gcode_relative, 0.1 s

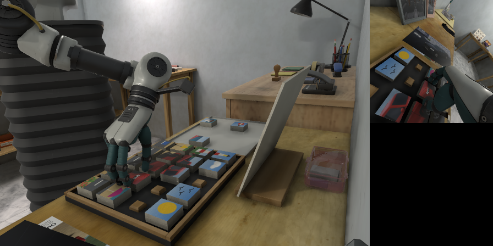R 156 -563 41, 0 0 -100, -77 -64 0, 48, tips 15 16 124, 24 79 125, 7 79 125, -10 43 56, -22 42 51. Base. Camera 120 -1061 292, 28 91 -29, 95 -31 -5

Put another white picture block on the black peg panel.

G91 G1 X0.0 Y1.1 Z4.8 A0.0 B0.0 C0.0 S54.3
M100 (thumb) 0.3 -3.7 -0.1
M100 (index) 1.0 1.4 0.0
M100 (middle) 0.0 1.5 0.0
M100 (ring) 0.4 -0.5 2.3
M100 (little) -0.4 -1.0 1.0
